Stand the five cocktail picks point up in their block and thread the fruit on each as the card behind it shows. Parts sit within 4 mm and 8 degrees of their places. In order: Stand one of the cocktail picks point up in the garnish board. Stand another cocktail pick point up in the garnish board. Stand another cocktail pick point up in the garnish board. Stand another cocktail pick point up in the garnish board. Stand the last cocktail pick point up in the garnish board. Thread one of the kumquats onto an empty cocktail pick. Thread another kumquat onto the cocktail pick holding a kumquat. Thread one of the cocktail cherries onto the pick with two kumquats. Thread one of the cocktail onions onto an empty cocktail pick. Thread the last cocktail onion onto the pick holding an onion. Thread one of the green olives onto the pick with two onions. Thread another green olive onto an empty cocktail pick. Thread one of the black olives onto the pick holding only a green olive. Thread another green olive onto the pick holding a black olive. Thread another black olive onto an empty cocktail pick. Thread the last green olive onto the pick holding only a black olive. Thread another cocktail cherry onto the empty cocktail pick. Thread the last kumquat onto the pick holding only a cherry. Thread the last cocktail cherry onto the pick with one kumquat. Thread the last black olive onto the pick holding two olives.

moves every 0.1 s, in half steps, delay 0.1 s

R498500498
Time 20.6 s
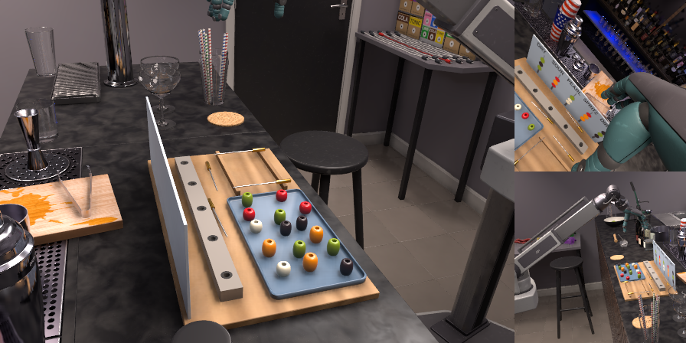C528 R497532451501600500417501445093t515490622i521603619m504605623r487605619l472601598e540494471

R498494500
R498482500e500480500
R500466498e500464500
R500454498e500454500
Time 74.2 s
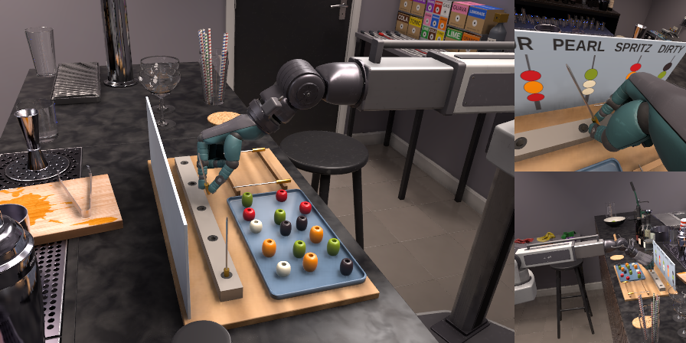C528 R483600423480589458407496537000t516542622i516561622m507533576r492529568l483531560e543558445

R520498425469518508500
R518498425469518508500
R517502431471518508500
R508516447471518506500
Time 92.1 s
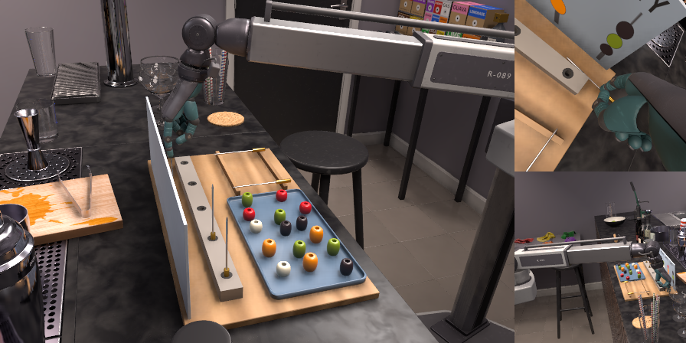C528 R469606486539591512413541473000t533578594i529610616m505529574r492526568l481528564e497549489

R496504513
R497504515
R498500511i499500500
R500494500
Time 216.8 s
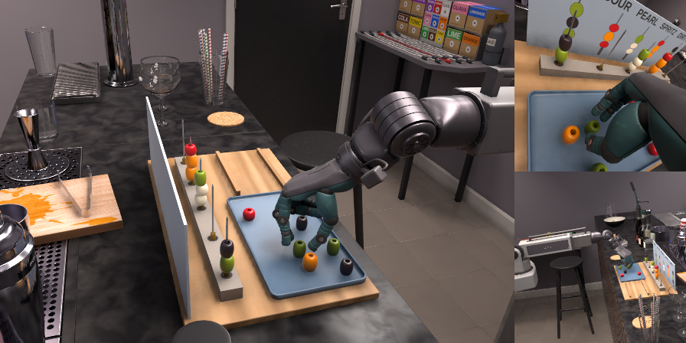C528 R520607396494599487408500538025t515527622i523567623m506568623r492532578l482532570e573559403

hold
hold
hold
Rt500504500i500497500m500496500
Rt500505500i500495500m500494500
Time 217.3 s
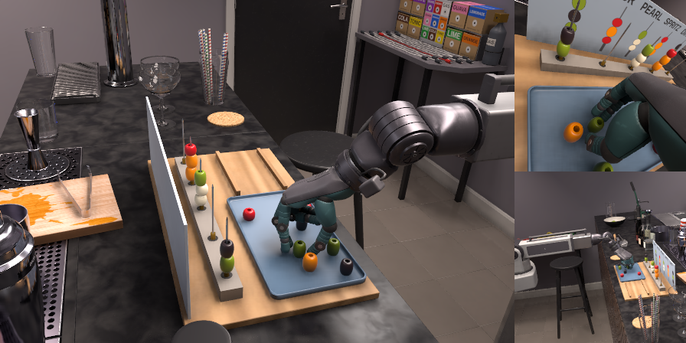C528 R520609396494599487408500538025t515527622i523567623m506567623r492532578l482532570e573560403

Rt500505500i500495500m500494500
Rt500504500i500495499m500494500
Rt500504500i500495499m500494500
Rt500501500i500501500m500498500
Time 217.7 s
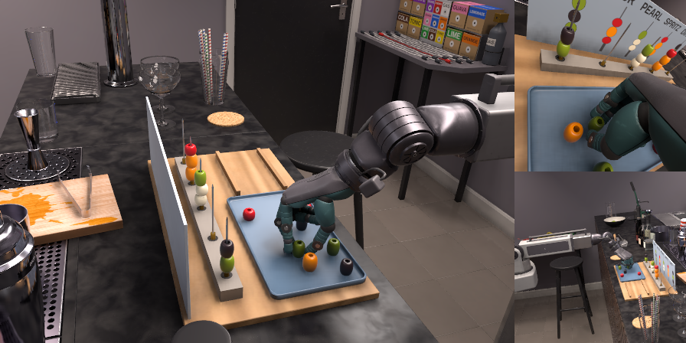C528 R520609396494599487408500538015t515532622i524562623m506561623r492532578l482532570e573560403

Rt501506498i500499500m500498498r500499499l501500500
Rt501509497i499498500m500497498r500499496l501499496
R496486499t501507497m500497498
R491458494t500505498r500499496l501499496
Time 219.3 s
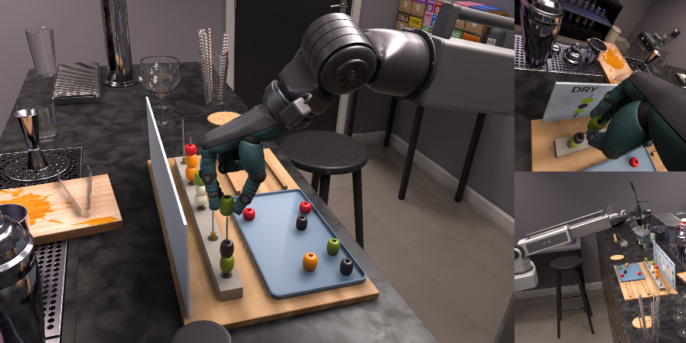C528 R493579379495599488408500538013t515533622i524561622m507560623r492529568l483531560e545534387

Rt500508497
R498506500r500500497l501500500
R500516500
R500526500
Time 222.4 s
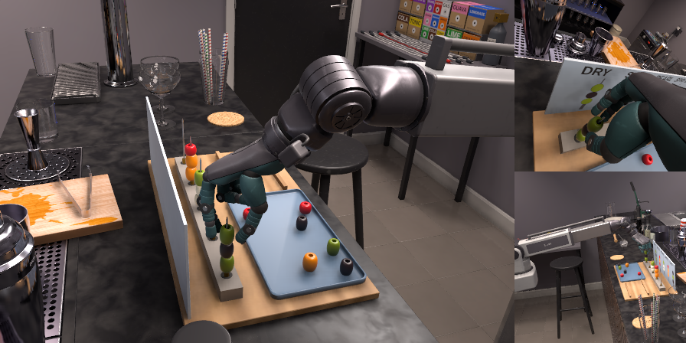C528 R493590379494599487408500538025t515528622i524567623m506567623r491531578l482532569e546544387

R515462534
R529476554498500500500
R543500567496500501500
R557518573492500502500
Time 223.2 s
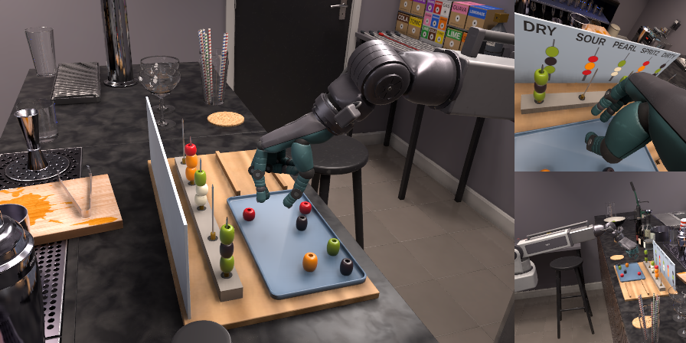C528 R512591403491597479408500538025t515528622i524567623m506567623r491532579l482532570e565544410

R554542561492500502500
R536550540492500502500
R518542521
R506522509498502500500
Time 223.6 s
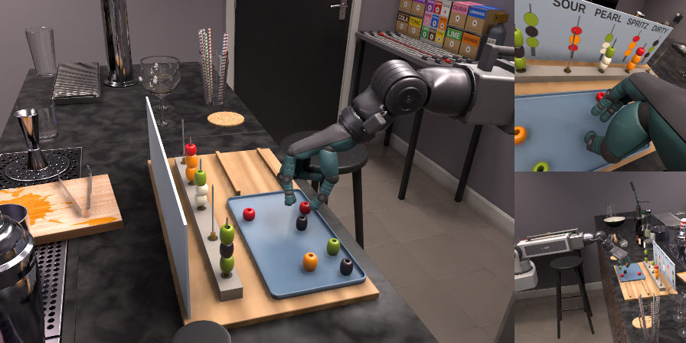C528 R522600414489596473408500538025t515528622i524567623m506567623r491532579l482532570e578553423

hold
hold
hold
hold
R500518498
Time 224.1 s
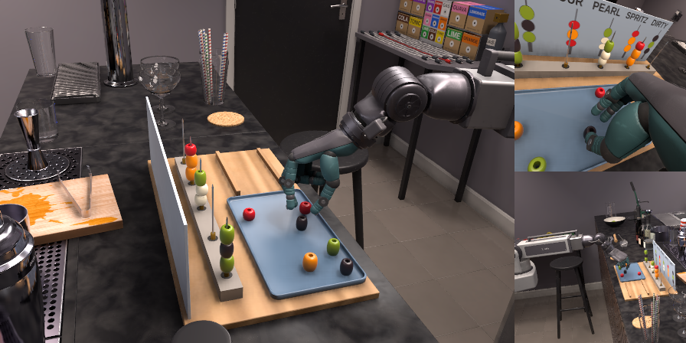C528 R523601414489596473408500539025t515528622i524567623m506567623r491532579l482532570e580555424

R498532498
R498538498
R498532500
R500520500
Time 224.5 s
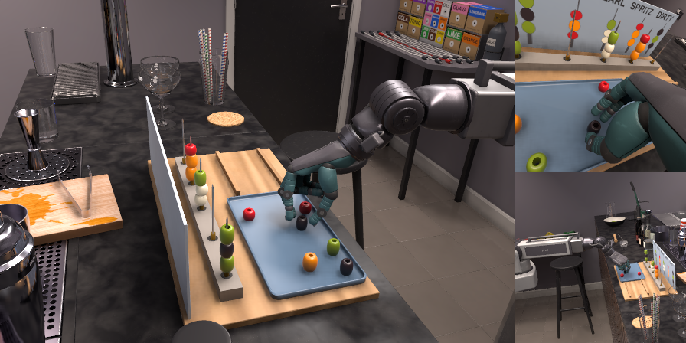C528 R523607414489596473408500539025t515528622i524567623m506567623r491532579l482532570e580559424

hold
hold
R498502500t500501500i500498500m501497499
Rt500504500i500495500m501494500
hold
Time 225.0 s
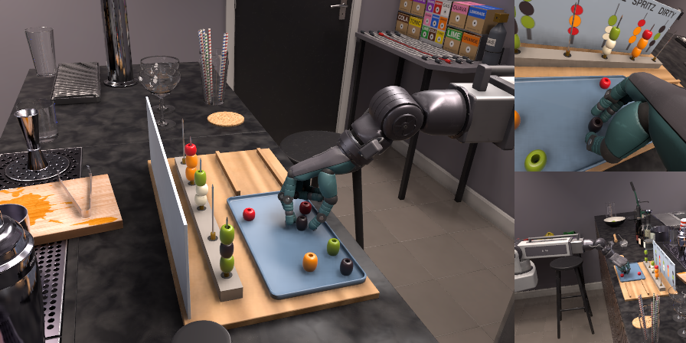C528 R523609414489596473408500539021t515529622i524566623m507565623r491532579l482532570e580562424

Rt500504500i500495499m500495500
Rt500504500i500495499m500494500
Rm500494500
Rt500501500i500502501m500499500
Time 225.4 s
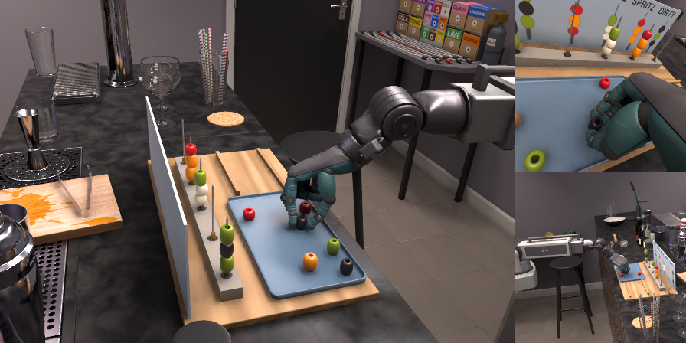C528 R523609414489596473408500539014t515532622i524561622m507560624r491532579l482532570e580561424

Rt501506498i499501500m499498498r500499497l501500499
R498498498t501508497i499499500m499498498r500499496l501499496
R494476503t501509497i499497499m499496498l502499496
R486452511t500506499m500496499r501499496l502499496
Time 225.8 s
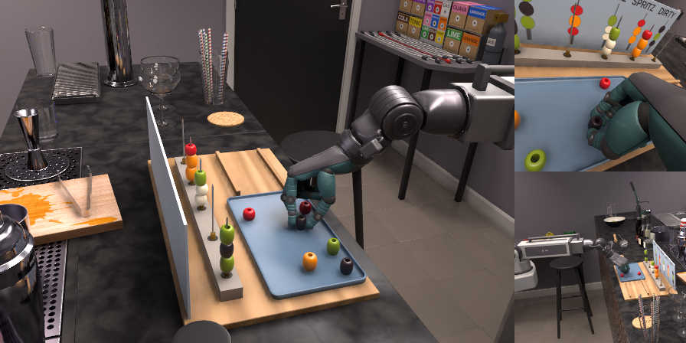C528 R522608414489596473408500539012t515534621i524563623m506560623r491531576l482532568e580561424

R468446533t500504499r500499496l501499496
R449454553m500497499r500499496
R437462563r500499496l500500498
R431466566i500498500r500499496
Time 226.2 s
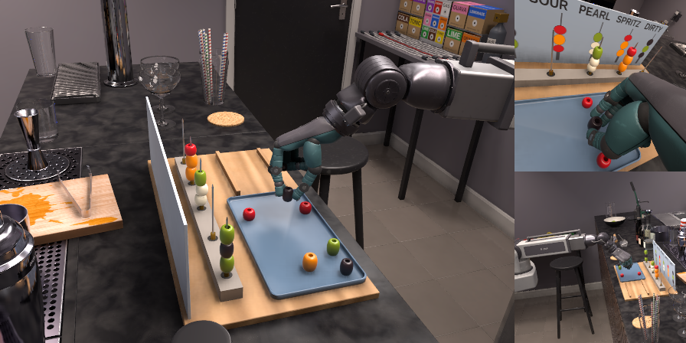C528 R513597424489596473408501539012t515533622i523562622m506559623r491530572l483530563e570551432

R432468568
R434470568
R433470566
R433470566
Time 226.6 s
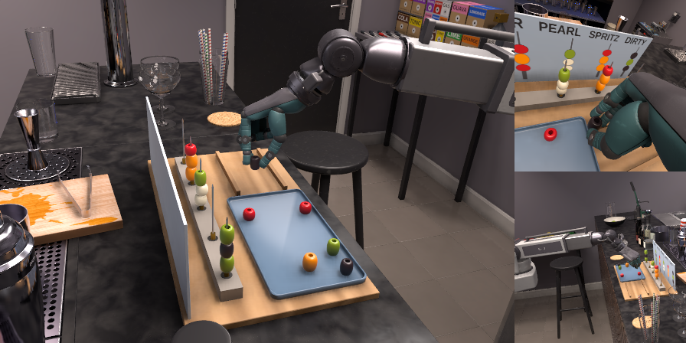C528 R500591437489596472408501539012t515533622i524562623m506559623r492529570l483531562e559547441

R434470568
R434468568
R434468568
R433470566t499505498m500498499r500501498
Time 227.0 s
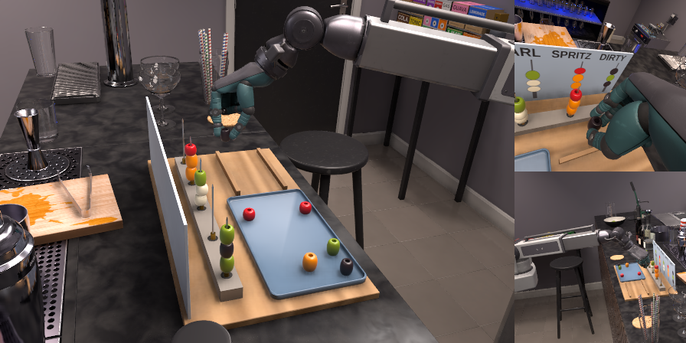C528 R485583454489595472408501539012t515533622i524562623m506559623r492529570l483531562e541539457

R432472560
R432476550
R434488527
R442500505
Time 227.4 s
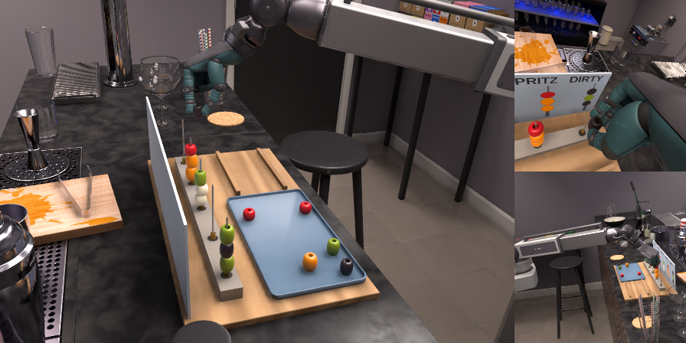C528 R472579464490596472408501539012t514534621i524562623m506559623r492530570l483531562e530535466

R464504495
hold
hold
hold
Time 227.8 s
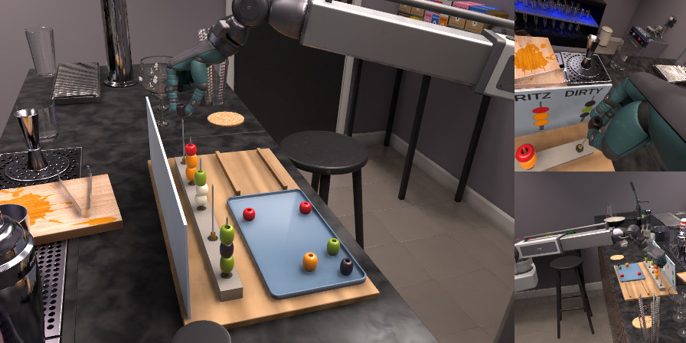C528 R466579464489596472408501539012t514534621i524562623m506559623r492530570l483531562e523535467

hold
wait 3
R501500496
hold
R500498498
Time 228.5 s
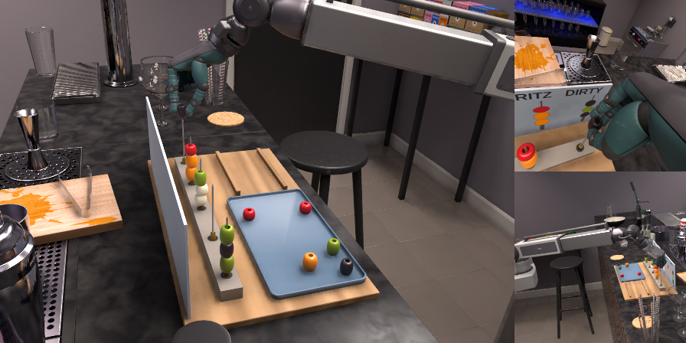C528 R466579464489595472408501539012t514534621i524562623m506559623r492530570l483531562e523535466

hold
R500506500
R500520500
R500534500
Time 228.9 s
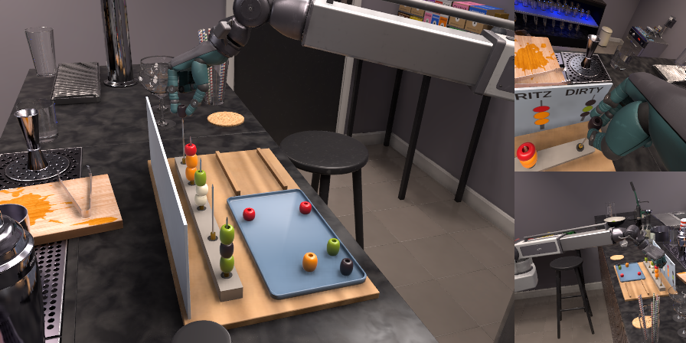C528 R466580464489596472408501539012t514534621i524562623m506559623r492530570l483531562e523536466

R498546502
R498556502t501504499m500497499
R500568498
R499570496
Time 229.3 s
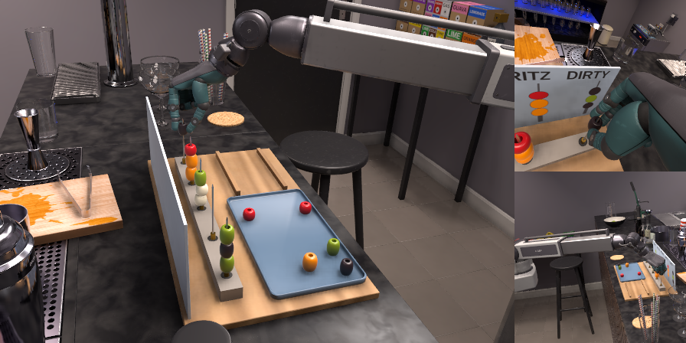C528 R466593465489595472408501539012t515533621i524562623m506559623r492530570l483531562e523547467

R500564498
R500544498
R502520498
hold
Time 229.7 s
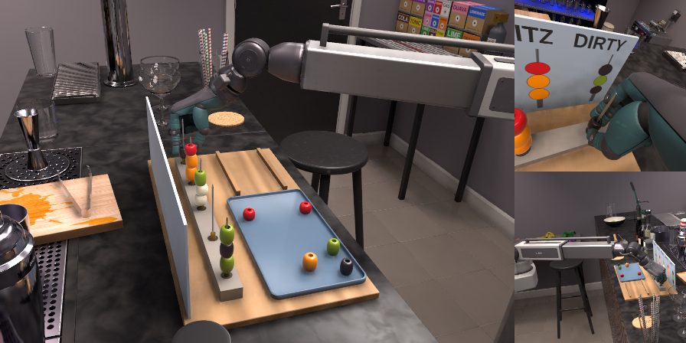C528 R466603464489595472408501539012t515533621i524561623m506559623r492530570l483531562e523555467

R500500498
hold
Rt500502500i500499500m500499500r500500499
Rt499500500i500501500m500501500r500500499l500500499
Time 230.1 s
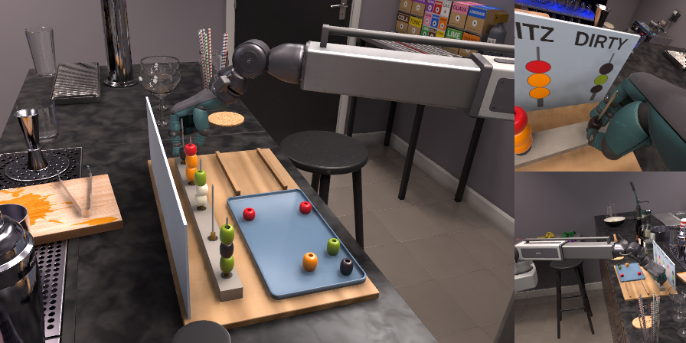C528 R466603464489595472408501539012t515533622i524561623m506559623r492530570l483531562e523556467

Rt500499500r499500500l500500499
Rr499500500l500500501
Rt500499500i500501500m500501500r500500501l500500501
Rt500499500i500502500m500502500r501500500
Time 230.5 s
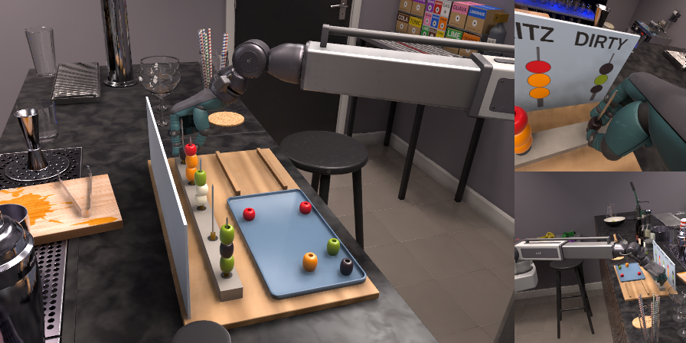C528 R466603464489596472408501539015t515532622i524562623m506560623r491530570l482531561e523556467

Rt500495500i500505500m500505500
Rm500507500r500501503l500501502
Rt500497500
Rm500503500r499501506l500501507
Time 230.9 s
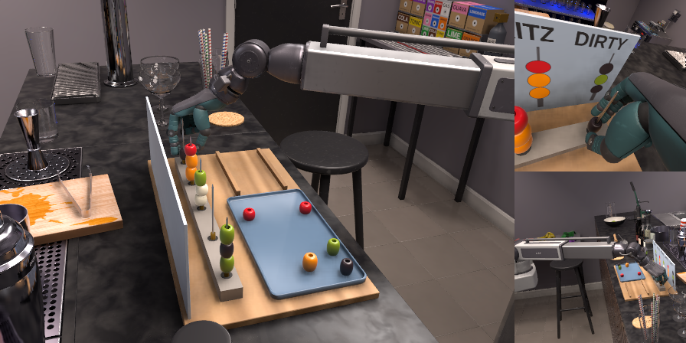C528 R466603464489596472408501539024t515528622i524567623m506566623r492530572l482531563e523556467

Rr499501505l500501506
Rl500501506
Rl500501502
Rl500501502
hold
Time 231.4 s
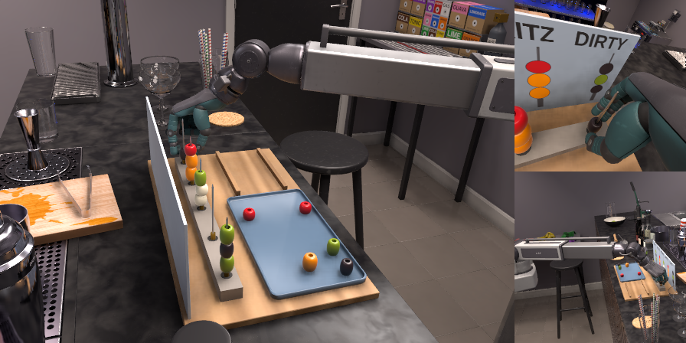C528 R466603464489595472408501539025t514527622i524568623m506568623r491532578l482532569e523556467

R503488504
R507466513
R519458517500502500500l500500501
R539468511502504500500
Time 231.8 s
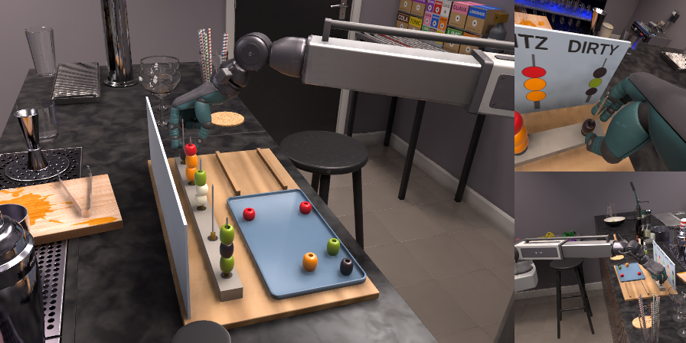C528 R467598466489595473408500539025t514527622i524568623m506568623r491532578l482533570e524553468

R555484487502508498500
R564494453504512497500
R567498426504514497500
R568500418504514497500
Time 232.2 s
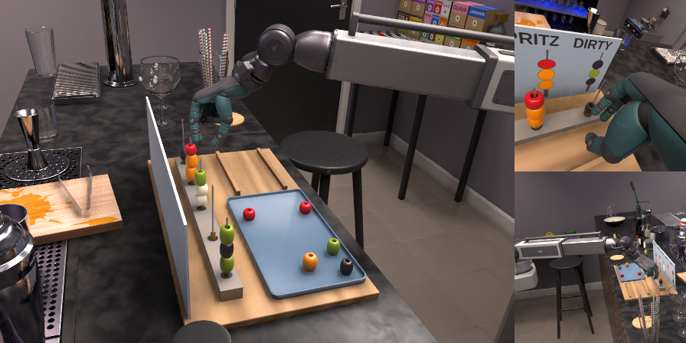C528 R481595459488596475412501547025t514527622i524568623m506568623r491532578l482532570e538549458

R568500418503514495500
R568502418503514495500
R566502418503514495500
R566502420503512495500
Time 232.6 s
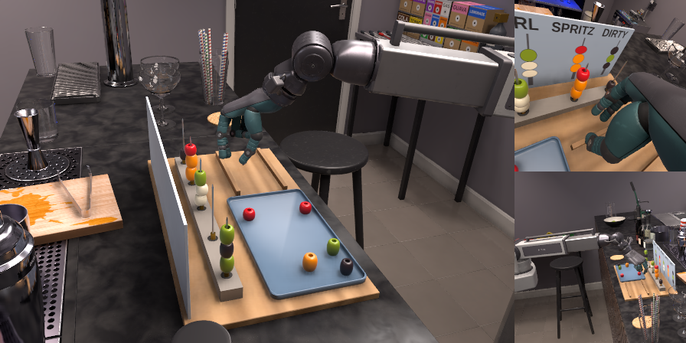C528 R494595444487597479416501555025t514527622i524568623m506568623r491532578l482532570e549549444

R566500420504512497500
R566500420504514497500
R566502418503514495500
R566502418503514495500
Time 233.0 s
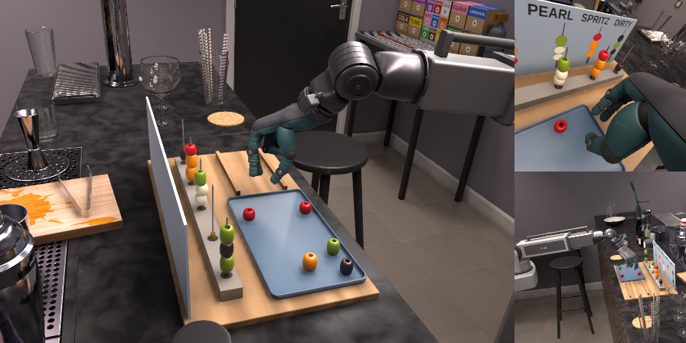C528 R510595425487598483423501564025t514527622i524568623m506568623r491532578l482532570e565549422

R566500420503514495500
R566500420503514495500
R566502420503514495500
R564504420503514495500
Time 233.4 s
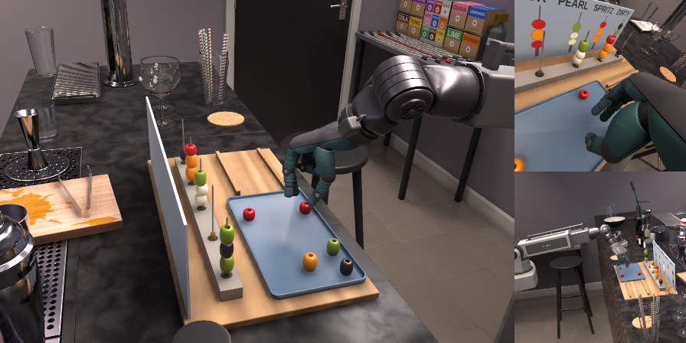C528 R523595410487598487430500571025t514527622i524568623m506568623r491532578l482532570e574549409

R552516433503514495500
R536532452503516495500
R519534472503512495500
R506520489
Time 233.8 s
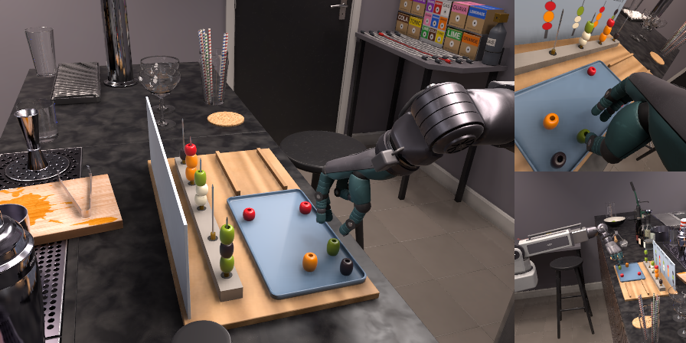C528 R533600398488599491438499579025t515527622i524568623m506568623r491532578l482532570e582551394

hold
hold
hold
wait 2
R496500501
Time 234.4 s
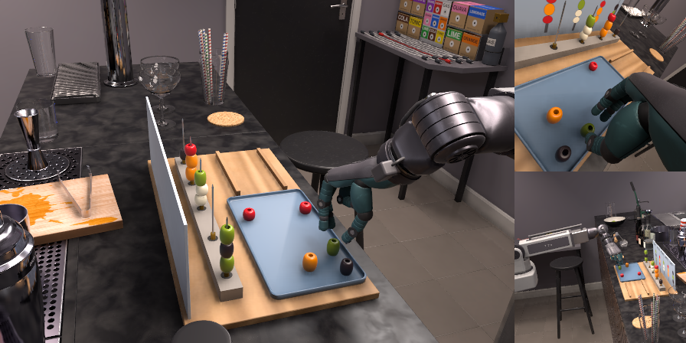C528 R534601398489599492439500579025t515527622i524568623m506568623r491532578l482532570e582553392

hold
R498500500
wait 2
R498516500500502500500
R498532500
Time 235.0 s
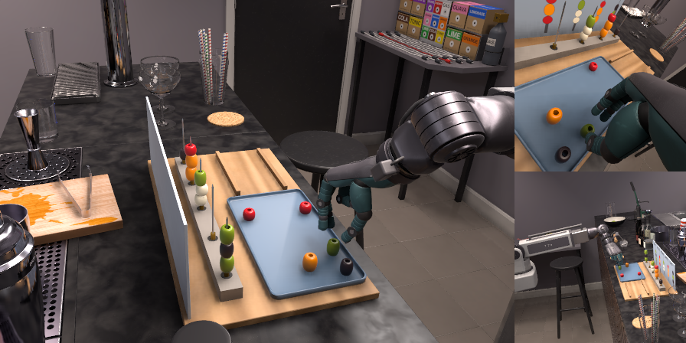C528 R534601398489599492439500579025t515527622i524568623m506568623r491532578l482532570e581554392

R498538500
R498534500
R498520500
hold
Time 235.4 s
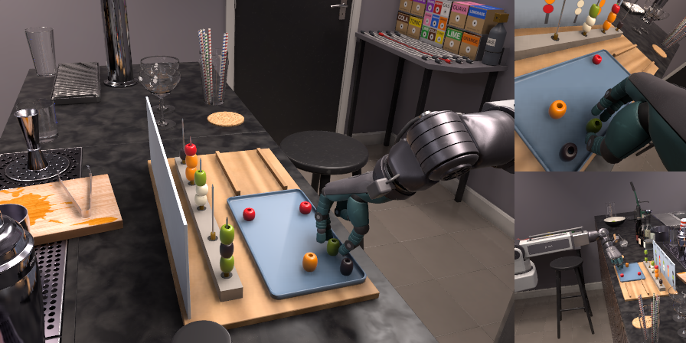C528 R534609398489599492440500580025t514527622i524568623m506568623r491532578l482532570e581560392

hold
hold
Rt500503500i500497500m500496500
Rt500505500i500496500m500495500
Ri500496500m500495500
